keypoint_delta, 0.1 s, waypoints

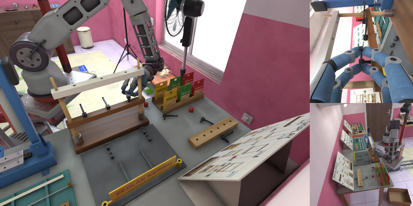R -105 402 564, -43 2 -90, 2 100 1, 0, tips 19 -7 147, 18 8 147, -18 6 146, -18 -6 146. Base. Camera 572, 1 64 77, 100 -1 0

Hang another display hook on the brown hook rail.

R500500500t500508496i500487495m500491496r500509496 B499501499
